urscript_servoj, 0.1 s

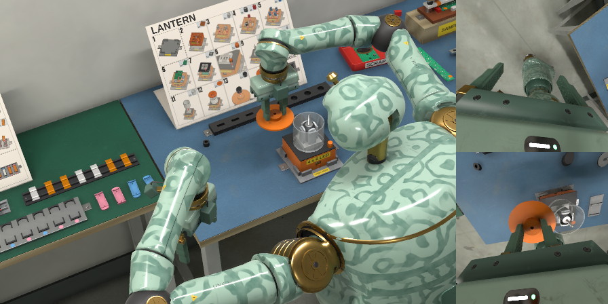R joints 119 30 -90 96 -116 117 46, 528 -121 180, 1 1 -100, -32 -95 -1, 35. L joints 150 74 -105 135 163 -126 125, 350 299 217, 0 0 -100, 32 -95 0, 110. Torso joints 204. Base. Camera -481 890 1471, 54 -46 -71, -69 -72 -7
servoj([2.0766, 0.5299, -1.5687, 1.6796, -2.0299, 2.0394, 0.8077]) # right
rq_move(174) # right
servoj([2.6140, 1.2934, -1.8400, 2.3528, 2.8493, -2.2035, 2.1895]) # left
rq_move(0) # left
set_torso([0.204])
set_base([0.000, 0.000, 0.0000])

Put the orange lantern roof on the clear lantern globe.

servoj([2.1187, 0.6066, -1.5646, 1.7561, -2.0072, 2.0819, 0.7899]) # right
rq_move(183) # right
servoj([2.6153, 1.2922, -1.8398, 2.3537, 2.8502, -2.2039, 2.1915]) # left
set_base([0.000, 0.000, 0.0001])
